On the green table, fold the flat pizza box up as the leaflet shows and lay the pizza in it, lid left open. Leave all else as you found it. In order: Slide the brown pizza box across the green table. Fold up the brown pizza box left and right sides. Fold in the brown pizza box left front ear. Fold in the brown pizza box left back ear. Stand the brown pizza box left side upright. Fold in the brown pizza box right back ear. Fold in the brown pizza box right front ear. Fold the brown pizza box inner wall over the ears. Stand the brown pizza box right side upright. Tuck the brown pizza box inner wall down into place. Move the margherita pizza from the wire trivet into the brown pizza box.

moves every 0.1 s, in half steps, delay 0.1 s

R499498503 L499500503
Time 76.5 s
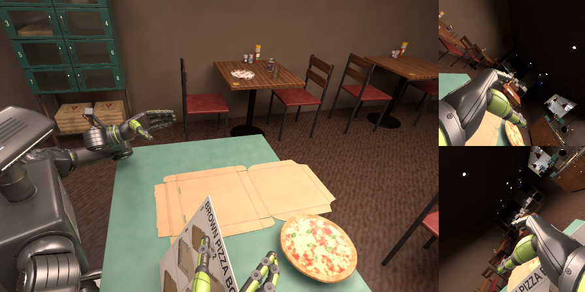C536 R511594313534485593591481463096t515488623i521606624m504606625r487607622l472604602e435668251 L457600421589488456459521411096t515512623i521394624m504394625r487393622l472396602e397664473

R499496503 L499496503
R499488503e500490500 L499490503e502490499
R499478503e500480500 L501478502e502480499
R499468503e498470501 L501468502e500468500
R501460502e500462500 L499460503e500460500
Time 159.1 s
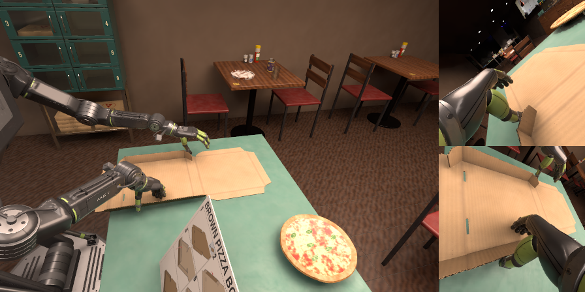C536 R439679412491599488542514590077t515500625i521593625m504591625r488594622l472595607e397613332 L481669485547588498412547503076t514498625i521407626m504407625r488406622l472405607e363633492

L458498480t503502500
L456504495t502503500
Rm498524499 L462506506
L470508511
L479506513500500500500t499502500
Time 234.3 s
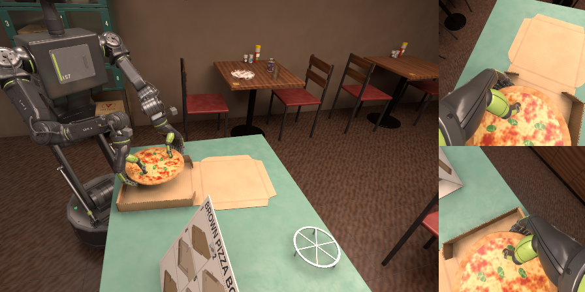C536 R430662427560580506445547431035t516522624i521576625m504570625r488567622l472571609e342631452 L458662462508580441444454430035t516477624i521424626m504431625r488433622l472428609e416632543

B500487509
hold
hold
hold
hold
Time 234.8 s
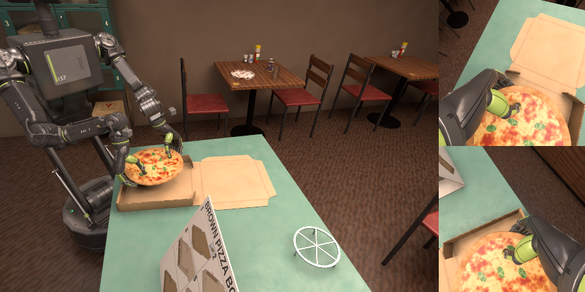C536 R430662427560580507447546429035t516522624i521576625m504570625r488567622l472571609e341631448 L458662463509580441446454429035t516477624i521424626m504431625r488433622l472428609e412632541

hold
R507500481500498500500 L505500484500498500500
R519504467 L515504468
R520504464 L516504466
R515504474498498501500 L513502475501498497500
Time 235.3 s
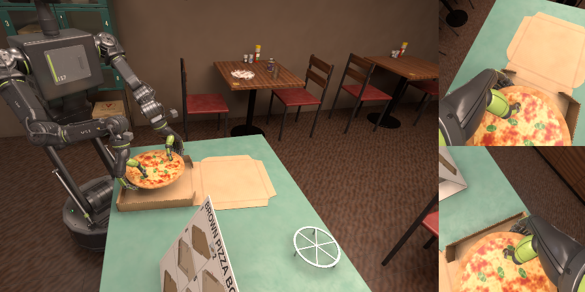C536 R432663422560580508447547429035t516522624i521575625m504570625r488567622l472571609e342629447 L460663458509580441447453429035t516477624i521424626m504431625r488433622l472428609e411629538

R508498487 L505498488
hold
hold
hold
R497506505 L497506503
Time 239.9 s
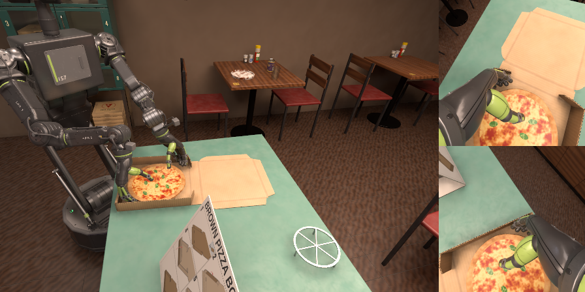C536 R433669419560580508448546428081t515499624i521595626m504595625r486604620l473595607e343629448 L461669457511580441447455428081t515501624i521405625m504405625r486398620l472404607e410629535

R494414502496494501500r501492501e509474481 L495412506501506497500r501506501e523472499
R487420504490488503500e500480481 L492420513506512492500r501504501
R479432507484480503500e487486473 L488436523510522484500
R473448508480474504500e473488462 L485452526511528482500
R469462508479474507500e469490461 L484464528513528481500
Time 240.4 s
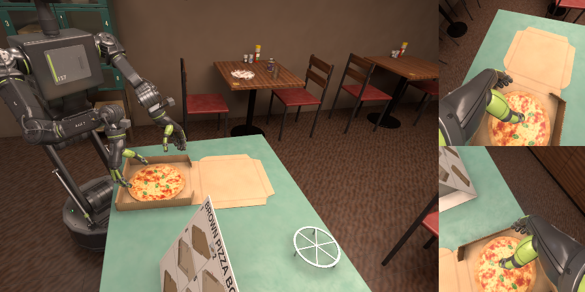C536 R430649420558581508454540421081t515499624i521595626m504595625r487596621l473595607e342624442 L460648459511582443438461432081t515501624i521405625m504405625r488404622l472404607e415625537

R468470510477472507500e469494468 L483470526512528479500e529494539
R469474510477472507500e469498474 L483474526510528480500e532488542
R469474510478472505500e469496476 L484474528511528482500
R469474510478472505500 L484474528513530481500
R469474510479472507500 L483474526513530481500
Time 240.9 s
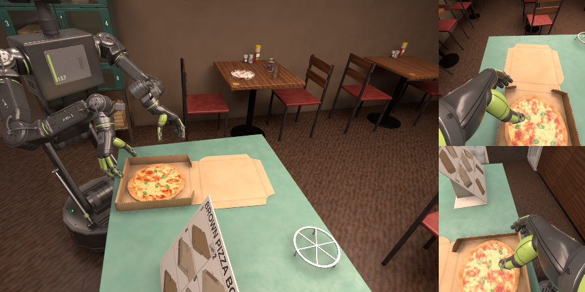C536 R422641422552586504475520405081t515499624i521595626m504595625r487596621l473595607e333623433 L456641467512586450417481448081t515501624i521405625m504405625r488405622l472404607e422624548

R469474510479474507500 L481474527513528481500
R469472510478474505500 L483474526511528482500
R470474511477472505500 L484474528511528482500
R470474511477472507500 L484474528513528481500
R468474510479472507500 L483474526512528479500
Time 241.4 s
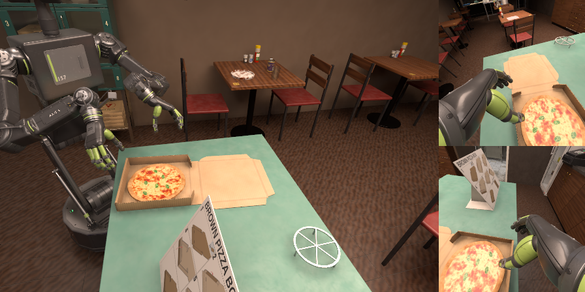C536 R414634424546589498499499400081t515499624i521595626m504595625r487596621l473595607e324621427 L452634474515589456404502471081t515501624i521405625m504405625r488405622l472404607e426622558

R475480508485478505500 L486480521508522485500
R487490504492490502500
L497496503502504499500
R501498502
L501498502500500500500
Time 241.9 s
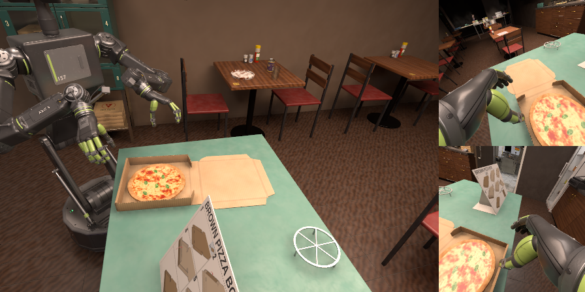C536 R409631425544590495514487402081t515499624i521595626m504595625r487596621l473595607e319619423 L449630478518590460402513487081t515501624i521405625m504405625r488405622l472404607e429621563

hold
hold
R499496503 L501496502
hold
hold
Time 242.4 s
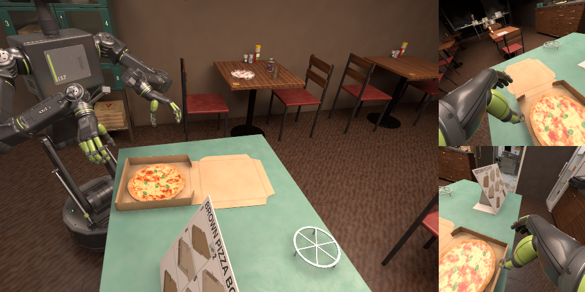C536 R409631425544590495514488402081t515499624i521595626m504595625r487596621l473595607e319619424 L449630478518590460402513487081t515501624i521405625m504405625r488405622l472404607e429621563

R500498500
hold
hold
hold
hold
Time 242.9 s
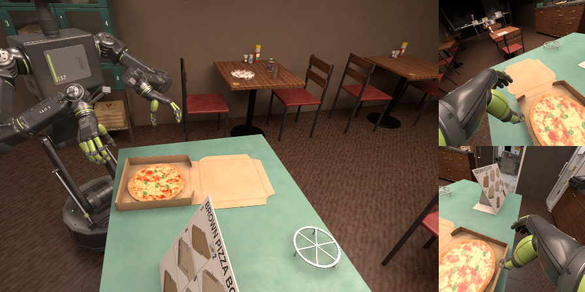C536 R409631425544590495514488402081t515499624i521595626m504595625r487596621l473595607e319619424 L450630478518590460402513487081t515501624i521405625m504405625r488405622l472404607e429621563

hold
hold
hold
hold
hold
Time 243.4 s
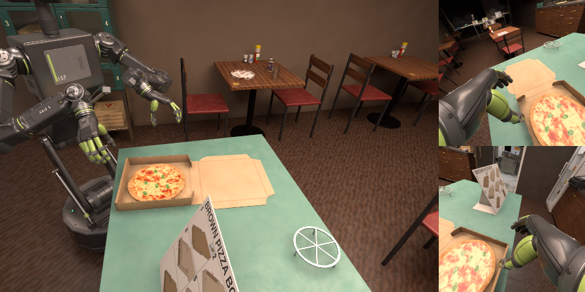C536 R409631425544590495514488402081t515499624i521595626m504595625r487596621l473595607e319619424 L450630478518590460402513487081t515501624i521405625m504405625r488405622l472404607e429621563

done
